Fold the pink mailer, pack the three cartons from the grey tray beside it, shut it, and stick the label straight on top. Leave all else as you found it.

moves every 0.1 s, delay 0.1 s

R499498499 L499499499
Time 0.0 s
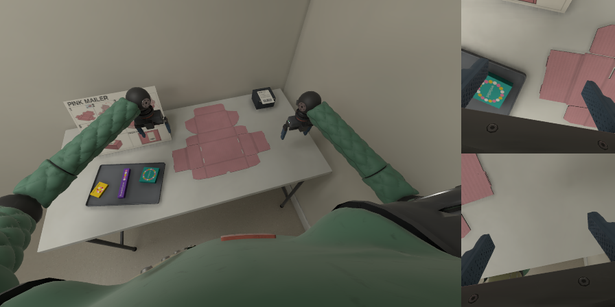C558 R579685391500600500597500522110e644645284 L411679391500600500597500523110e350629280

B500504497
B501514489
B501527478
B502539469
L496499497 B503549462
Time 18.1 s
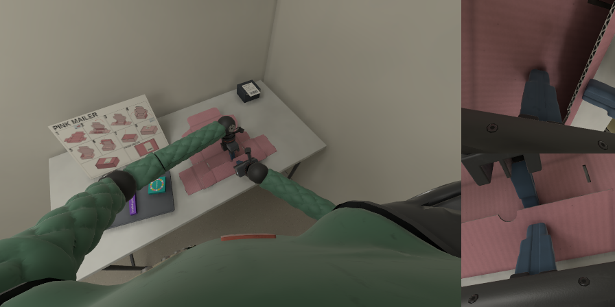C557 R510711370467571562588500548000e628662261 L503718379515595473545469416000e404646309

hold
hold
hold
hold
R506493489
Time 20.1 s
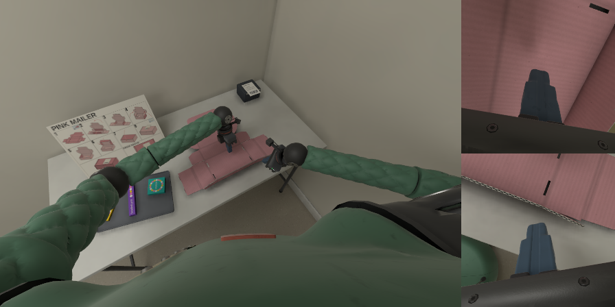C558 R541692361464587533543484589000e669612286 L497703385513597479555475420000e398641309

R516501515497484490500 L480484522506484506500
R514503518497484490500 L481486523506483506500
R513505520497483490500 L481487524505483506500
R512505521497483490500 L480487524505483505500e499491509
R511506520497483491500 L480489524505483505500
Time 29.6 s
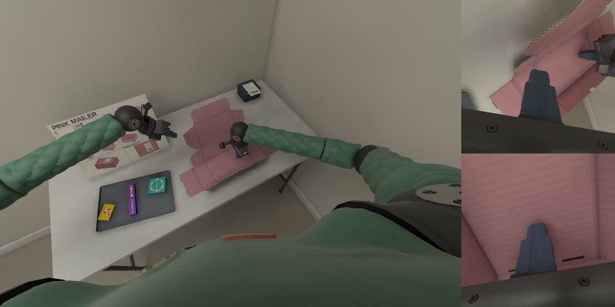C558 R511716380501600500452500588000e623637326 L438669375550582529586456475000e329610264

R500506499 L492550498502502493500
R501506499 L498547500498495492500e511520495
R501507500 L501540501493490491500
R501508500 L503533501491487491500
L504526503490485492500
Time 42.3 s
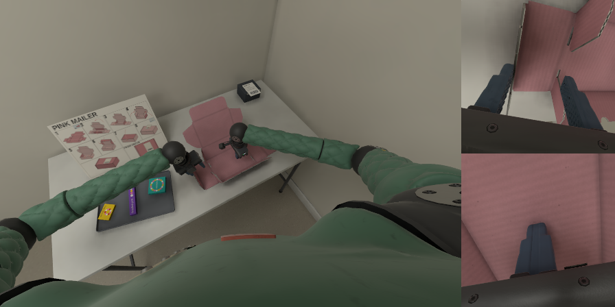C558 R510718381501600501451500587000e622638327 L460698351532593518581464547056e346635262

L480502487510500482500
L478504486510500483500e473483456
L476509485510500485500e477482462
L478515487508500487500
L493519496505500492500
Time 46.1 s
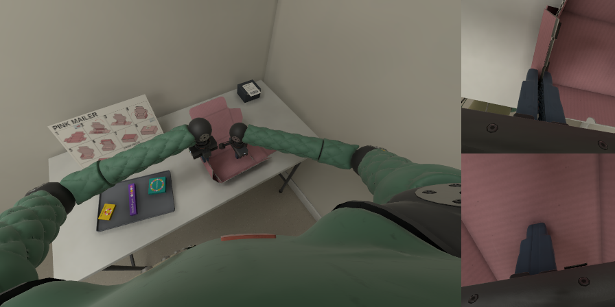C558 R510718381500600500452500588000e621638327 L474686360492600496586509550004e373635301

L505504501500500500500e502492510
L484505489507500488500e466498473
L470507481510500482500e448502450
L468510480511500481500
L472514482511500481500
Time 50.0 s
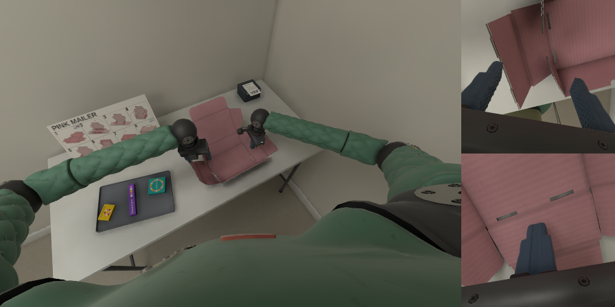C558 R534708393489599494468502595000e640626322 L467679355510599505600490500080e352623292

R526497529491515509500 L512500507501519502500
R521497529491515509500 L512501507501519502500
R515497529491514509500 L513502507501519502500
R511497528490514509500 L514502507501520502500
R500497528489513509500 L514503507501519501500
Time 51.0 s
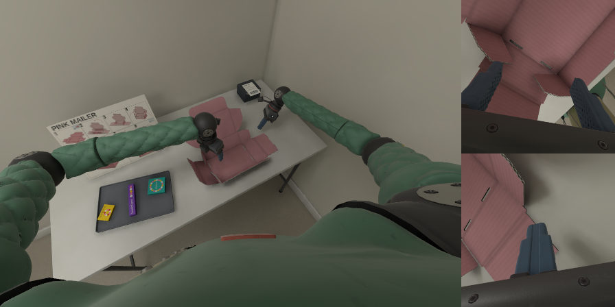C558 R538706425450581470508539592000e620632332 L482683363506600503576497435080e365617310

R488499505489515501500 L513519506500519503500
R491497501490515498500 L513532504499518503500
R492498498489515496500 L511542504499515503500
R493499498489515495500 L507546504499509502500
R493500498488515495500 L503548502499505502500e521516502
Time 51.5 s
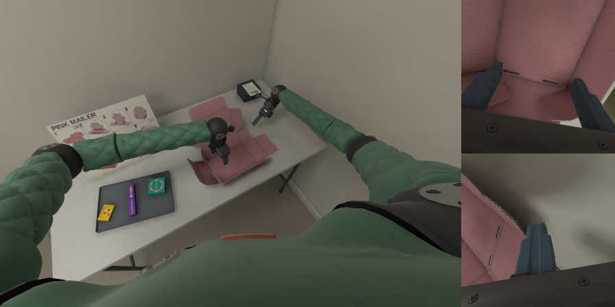C558 R532706428442575468531557576000e616634333 L488699367501600500552500415080e376621315

R493499498488514494500 L502546500e518516499
R493499497488514494500 L500535499e514514498
R494498497489514493500 L500519498
R494499496488515493500 L499508500
R494498496489514493500e490498508 L499505499
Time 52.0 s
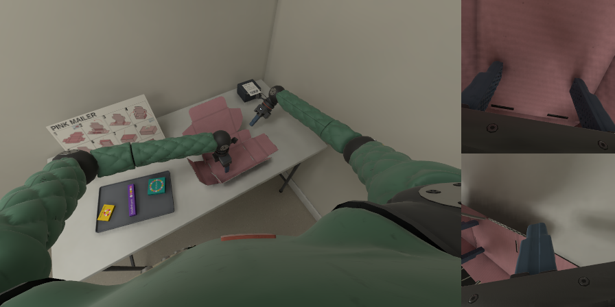C558 R529706427442575467555566551000e615635333 L490717367500600499550500413080e381626314

R496499497492510495500 L500505498
R498498499496505498500 L500507498
L500508498
hold
hold
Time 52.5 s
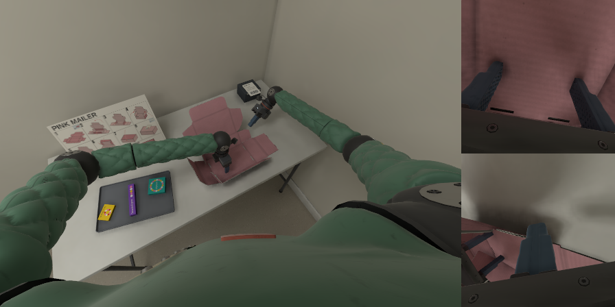C558 R528707427442574467565567537000e614635335 L490718368500600500550500413080e382626315

R494511497
R489520492
R491517481
R501504473501500499500
R507497469503500496500 L500509498
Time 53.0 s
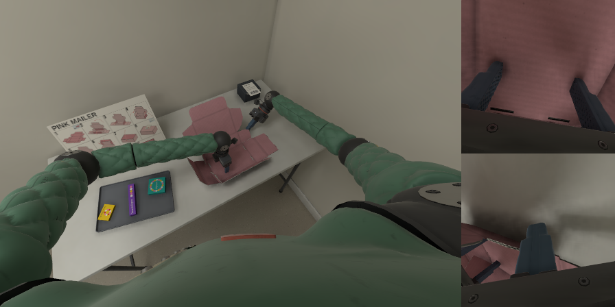C558 R525713420442575467565566537000e615638330 L490718368500600500550500413080e382626314

R507494469505500492500
R504495474507500488500
R500497479508500486500
R495499483509500485500
R494500484509500484500
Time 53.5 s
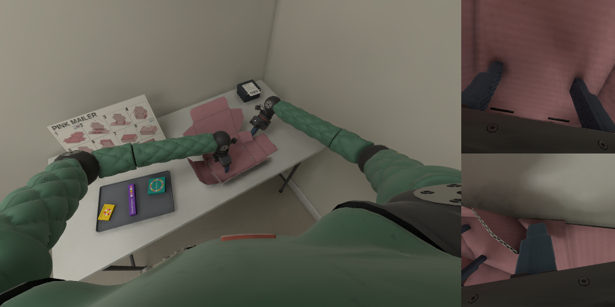C558 R527712409457587476575549544000e627635325 L489718369499600500550500413080e381626315

R495499483509500484500e503493506
R497499480509500484500
R497499477509500484500
R495499476509500484500
R488500480508500485500
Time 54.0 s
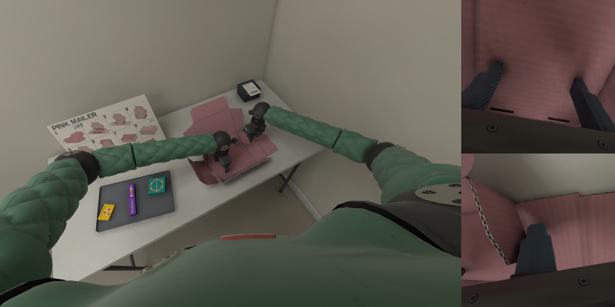C558 R525712399485598492585518549000e630632326 L490717368500600500550500413080e382626315

R481501485507500487500
R475504491505500491500
R475507496
R478508501
R483508503
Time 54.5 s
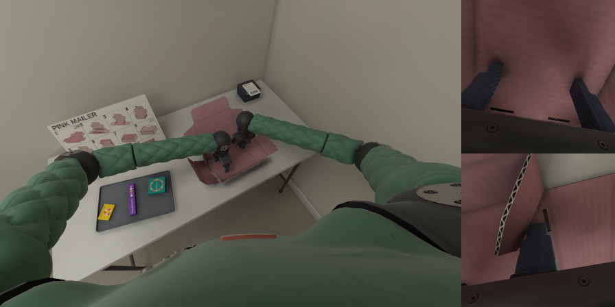C558 R515714394501600500587499550000e620637329 L490717369500600500550500413080e382626315

R490505502
R498499500
R514491498
R530485496500500501500
R540486498497500505500
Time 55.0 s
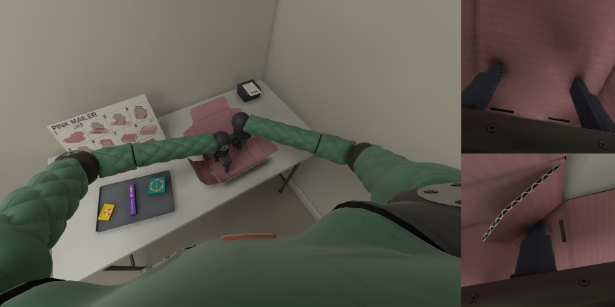C558 R516714395500600500587500550000e623635328 L490717368500600500550500413080e382626315

R540492500494500510500
R539495501492500513500e532484486
R537494500492500515500e530484486
R534493498492500515500
R532492494491500515500
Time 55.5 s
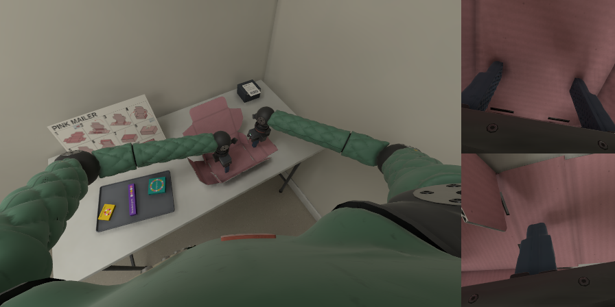C558 R536711395480597489584523549000e641627319 L489718368499600500550500413080e381626315

R531492490491500515500
R529493487491500515500
R526495479491500515500
R524497472491500515500
R525498463492500515500
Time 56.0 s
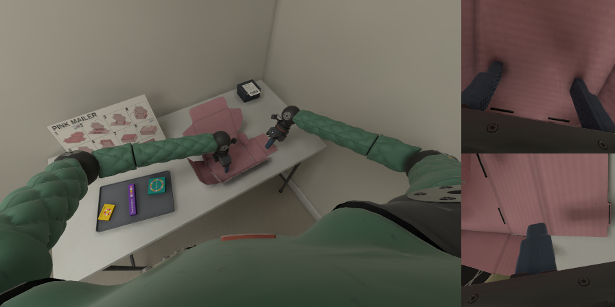C558 R551708387455585474574552542000e654621307 L489718368499600500550500413080e381626315

R523498461492500513500
R515498473495500508500
hold
R499499499
hold
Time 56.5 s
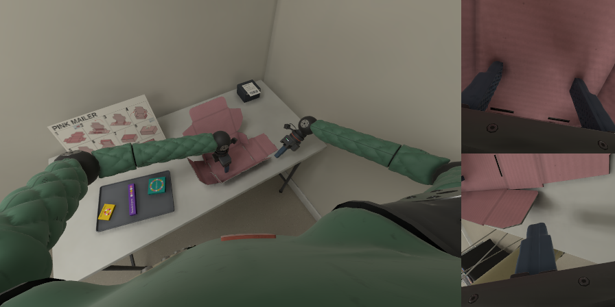C558 R559708376442575467565567537000e660619300 L489718369500600500550500413080e381626316

hold
hold
R490505489
R479511483
R475510495
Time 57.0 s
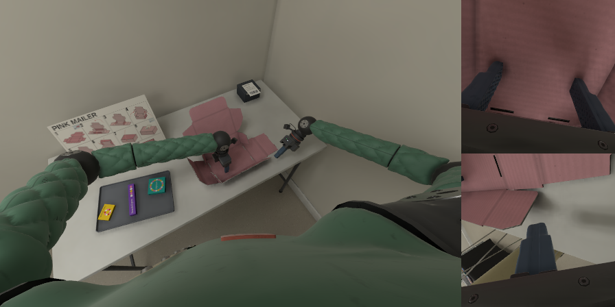C558 R556710373442575467565566537000e659621299 L489718369499600500550500413080e381626315

R478504514
R479501522503500495500
R479500519506500489500
R481501511508500486500e486502522
R482503504509500485500
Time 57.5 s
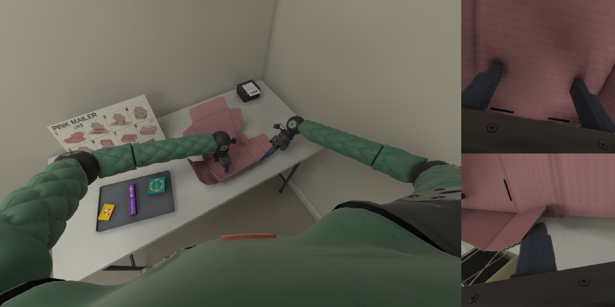C558 R546711381450581471571558540000e652625307 L489718369499600500550500413080e381626315

R483503501509499484500
R484502502509499484500
R483502504509500484500
R481503507509500485500
R478504509509500485500
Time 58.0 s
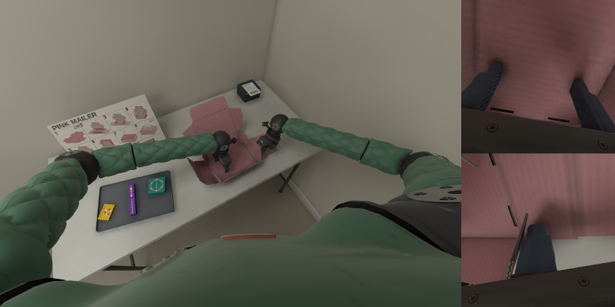C558 R538713383475596485583530548000e644627315 L489717369500600500550500413080e381626315

R477504509509500485500
R476503500509500485500
R478502489508500487500
R482502481505500492500
R487503478
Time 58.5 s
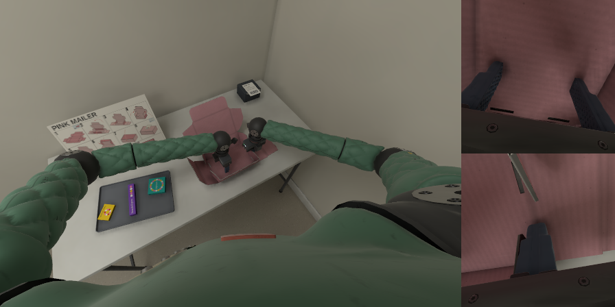C558 R527715383499600499587501550000e633633321 L490717368500600500550500413080e382626315

R492502477
R496500480
R498499487
R500499498
R504497516
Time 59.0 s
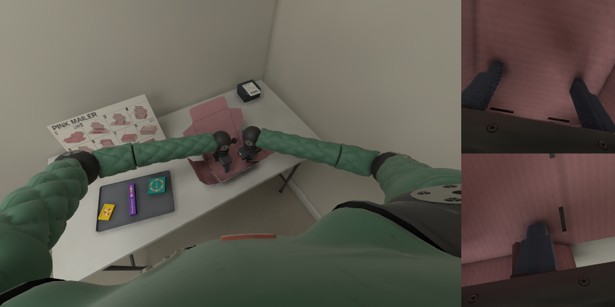C558 R524716374500600500587500550000e633635318 L490717369499600500550500413080e382626315

R511495531
R522491535
R533488534e511482509
R539490532499500501500e515480506
R539494533499500503500
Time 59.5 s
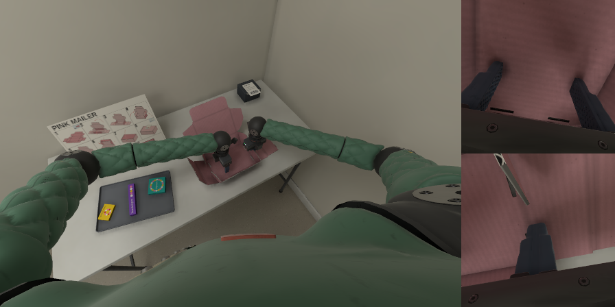C558 R535713390500600500587500550000e638628322 L490718368500600500550500413080e382626315

R536497531498500504500
R535498530498500504500
R530504522
R524509515
R512507506500500500500
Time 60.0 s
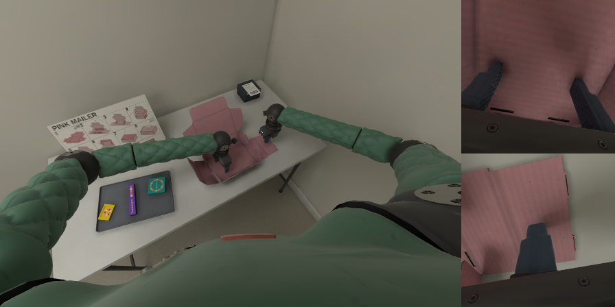C558 R552714404494600497586507550000e643623321 L489718368499600500550500413080e381626315

hold
hold
hold
hold
R499501499500500500540
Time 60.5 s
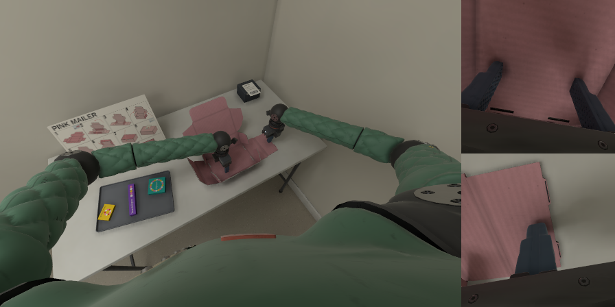C558 R555715405494600497586507550000e643623321 L489718368500600500550500413080e381626315

R498502498500500500540
R497503498500500500540
R497502498500500500537
R497502497
R497501497
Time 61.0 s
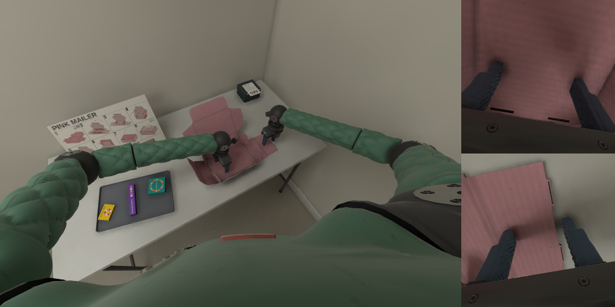C558 R554717405494600496586507550056e642624321 L489718368500600500550500413080e381626315

R495500497
R494499497
R493499496
R494498496
R494493496
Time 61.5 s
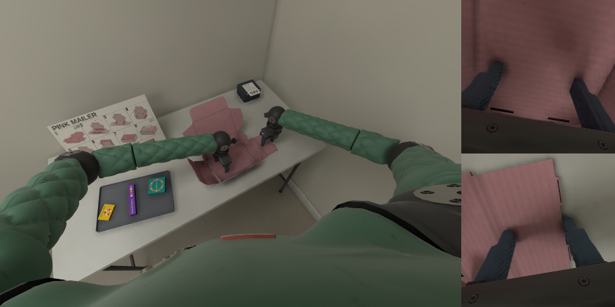C558 R552718404495600497587506550058e641625321 L489718368499600500550500413080e381626315

R494486495
R490478493
R486473491
R480472488499500501507
R475475485499500502500
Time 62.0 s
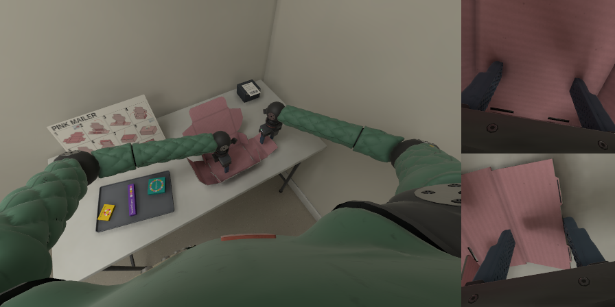C558 R548706402496600498587504549058e642622322 L489718368499600500550500413080e381626315

R471481482e493502506
R468488481
R468495481
R472500483498499503510
R489500493496499508500
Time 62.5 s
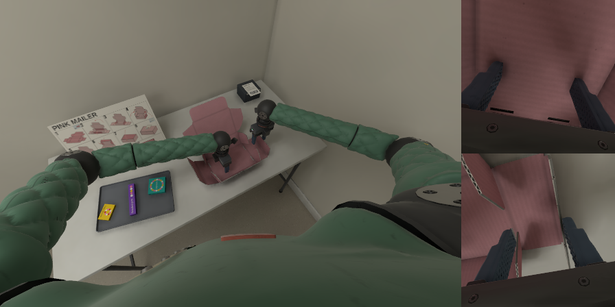C558 R534700394495600497587506549066e639624325 L489718369500600500550500413080e382626315

R507498503492499514489
R518497510490500517500
R518498510490500518500
R517499509490500518500
R518501510490500518500
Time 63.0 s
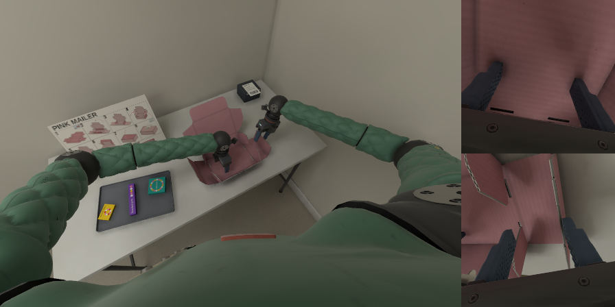C558 R541698398468593481581537546055e645622320 L489718369499600500550500413080e381626315

R519503511490500517500
R520504511491500517500
R523509513491500515500
R522514511493500513500
R506518503496500508500
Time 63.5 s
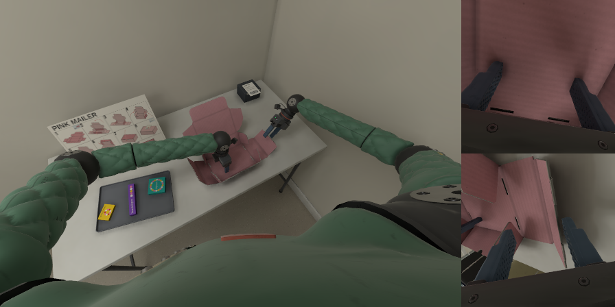C558 R552703404444576468566565538055e644625317 L489718368500600500550500413080e381626315

R490519493
R487513492
hold
hold
hold
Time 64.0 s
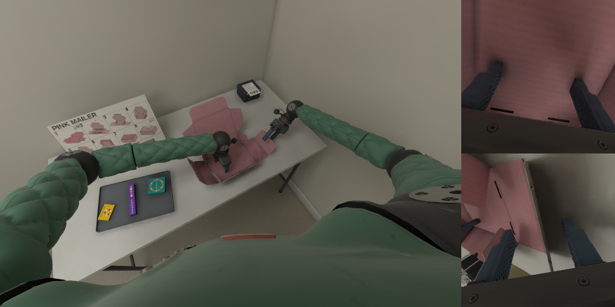C558 R550709402442574467564567537055e642629316 L489718368500600500550500413080e381626315

R500499499500500500460
R499499499500500500460
R499498499500500500460
R499498499500500500461
hold
hold
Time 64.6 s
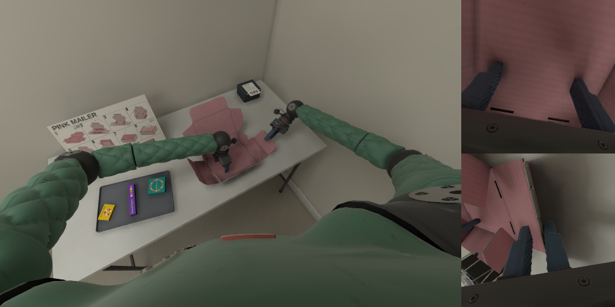C558 R549708402442574467564567537003e642629316 L489718368500600500550500413080e381626315

hold
hold
R497493498502500497500
R495484497505501492500
R491476495507501487500e509483508
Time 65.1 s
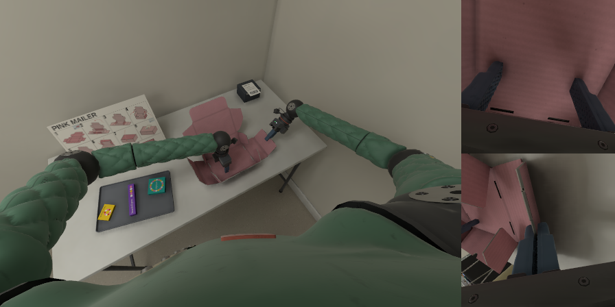C558 R549706402447579469569561539002e644626316 L489718368499600500550500413080e381626315

R488474493508500486500
R485473492509500485500
R482474490509500485500
R479476488509500485500
R477479487509500485500
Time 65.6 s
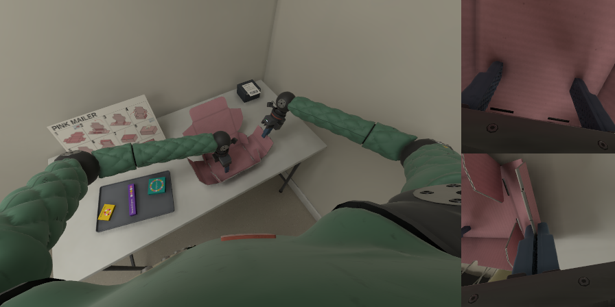C558 R542694398472595484582532547002e647618321 L489718369500600500550500413080e381626315

R476482486509500485500
R474486486508500486500
R473489485508500485500
R471491484509500484500
R472495484508500485500
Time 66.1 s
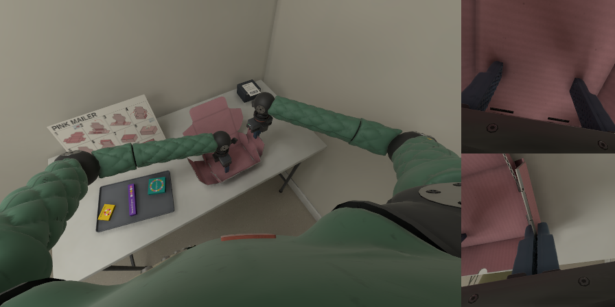C558 R529687391501600501587498550002e638621329 L489718369500600500550500413080e381626315

R472498484508500486500
R485500492504500493500
R507501504497500505500
R524502514491500515500
R531504517489501518500
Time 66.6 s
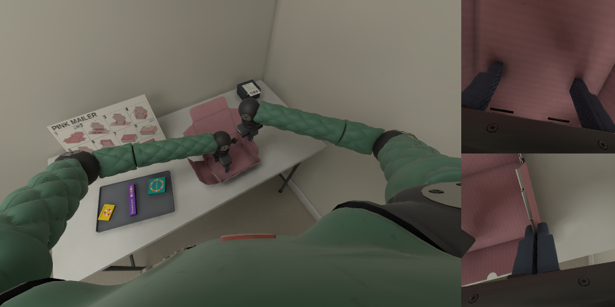C558 R528686390505600503586495550002e637622330 L490718369500600500550500413080e382626315

R530509517489501518500
R527514516490501517500
R520513512492501514500e512496491
R508507505
R500501500
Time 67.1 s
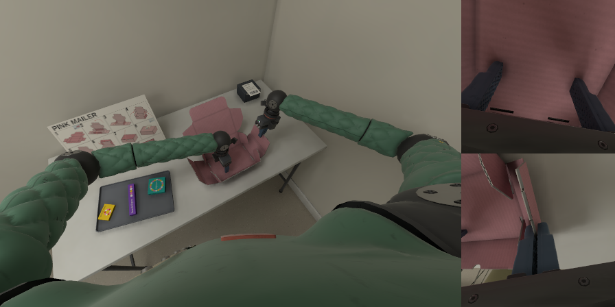C558 R539691397479597488584524548002e645617323 L489718369500600500550500413080e381626315

hold
R498499499500500501500
hold
hold
R500499499500500500500
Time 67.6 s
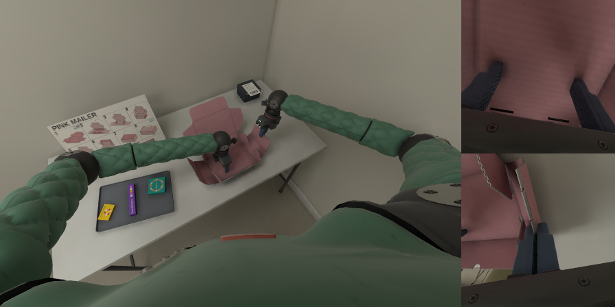C558 R540691397479597488584524548002e646617323 L489718369500600500550500413080e381626315

hold
hold
R499498499
hold
hold
R500499499
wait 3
R499498499500500500540
R499498499500500500540
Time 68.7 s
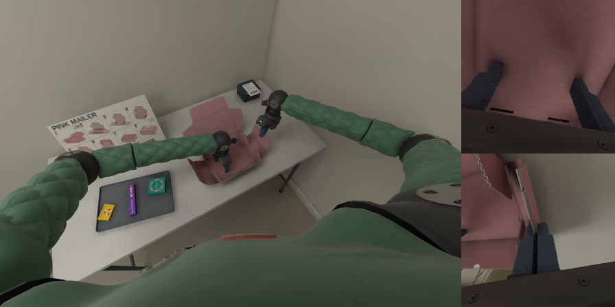C558 R540691397479597488584524549002e646617323 L489718369500600500550500413080e381626315

R499499499500500500540
R500499499500500500540
R500499499500500500525
hold
R500496499
